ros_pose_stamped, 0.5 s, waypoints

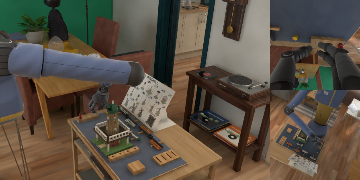R 723 150 93, 1 46 -89, -100 4 0, 16, tips 0 -20 177, 15 18 178, -15 19 178. Base. Camera -175 -1420 1126, 55 71 -44, 80 -60 4
pose: {position: {x: 0.7225, y: 0.1503, z: 0.0927}, orientation: {x: -0.674, y: 0.701, z: 0.164, w: 0.168}}
gripper: {position: 0.0158}
thumb: {thumb_x: 0.0000, thumb_y: -0.0198, thumb_z: 0.1768}
index: {index_x: 0.0152, index_y: 0.0183, index_z: 0.1783}
middle: {middle_x: -0.0152, middle_y: 0.0186, middle_z: 0.1783}
base: {forward: 0.0000, left: 0.0000, turn_left: 0.000}

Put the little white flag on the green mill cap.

pose: {position: {x: 0.7222, y: 0.1509, z: 0.0690}, orientation: {x: -0.684, y: 0.691, z: 0.164, w: 0.169}}
gripper: {position: 0.0156}
thumb: {thumb_x: 0.0000, thumb_y: -0.0199, thumb_z: 0.1771}
index: {index_x: 0.0152, index_y: 0.0187, index_z: 0.1784}
middle: {middle_x: -0.0152, middle_y: 0.0186, middle_z: 0.1785}
